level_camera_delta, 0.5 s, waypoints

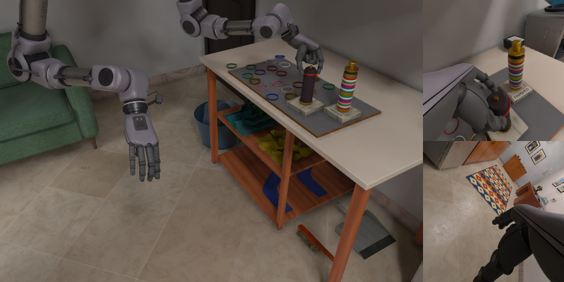R -202 598 714, -19 97 -15, 49 -3 -87, 96, tips 15 -12 123, 26 105 124, 5 106 125, -16 106 122, -40 102 103. L 331 545 1139, 7 91 -41, -96 -4 -27, 29, tips 15 -16 124, 23 -76 125, 5 -45 66, -12 -42 58, -28 -40 53. Base. Camera 1363, -2 59 80, 100 4 0

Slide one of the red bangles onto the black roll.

R500500500500500500500t500500500i500500500m500500500r500500500l500500500 L500540500471498495485t501493499i499507499m500500501r500500500l500500500 B500500500
